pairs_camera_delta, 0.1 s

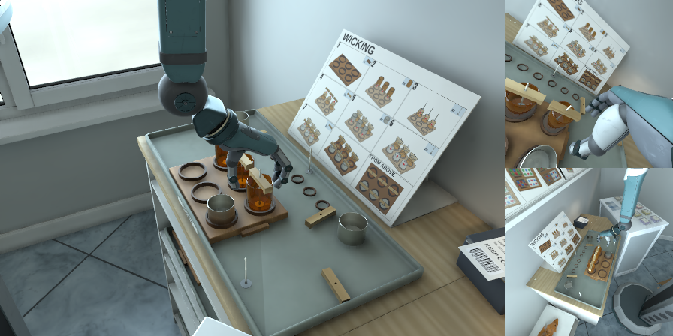R 7 24 828, 2 79 61, 98 -12 12, 63, tips 15 7 125, 22 86 125, 4 86 126. Camera 627, 0 -81 -58

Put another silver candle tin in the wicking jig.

position x=+52 y=+5 z=-8 rotation rx=+2.5 ry=+4.3 rz=+3.0 thumb thumb_x=+0 thumb_y=+0 thumb_z=+0 index index_x=+0 index_y=+0 index_z=+0 middle middle_x=+0 middle_y=+0 middle_z=+0
